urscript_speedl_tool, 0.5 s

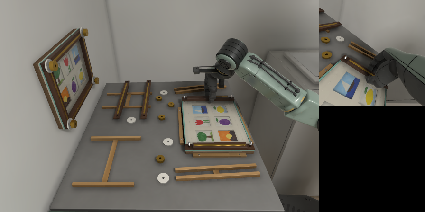R 183 488 740, 0 100 2, 5 -2 100, 17, tips 20 39 149, 31 74 150, 8 75 150, -14 51 67. Base. Camera 1306, -2 58 81, 100 4 0

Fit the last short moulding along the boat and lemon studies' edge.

speedl(in_tool([0.000, 0.000, 0.000, 0.00, 0.00, 0.00]), a=5)
rq_move(213)
set_thumb([-0.005, -0.034, 0.010])
set_index([0.002, 0.018, 0.005])
set_middle([0.001, 0.016, 0.005])
set_ring([0.000, -0.002, 0.000])
set_base([0.000, 0.000, 0.000])
